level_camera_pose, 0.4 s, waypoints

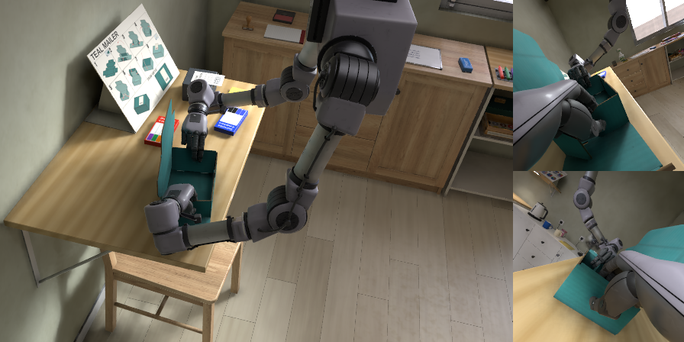R -77 1100 1311, -1 86 -51, -2 -51 -86, 18, tips 15 33 123, 22 65 125, 5 65 125, -12 41 61, -27 39 56. L -74 1112 1095, 25 90 35, -3 37 -93, 0, tips 16 -43 123, 21 -56 125, 5 -53 126, -12 -43 55, -28 -40 49. Base. Camera 2133, 6 66 75, 100 -10 0
R481775578499586449498449414018t500500500i500500500m500500500r500500500l500500500 L481778524525590535497537407000t500500500i500500500m500500500r500500500l500500500 B500500500

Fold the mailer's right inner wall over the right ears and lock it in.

R481775578499586449498449414001t501516495i499489497m500490497l500500499 L482780524527590535498537407001t501485494i499511496m500511494l500500501
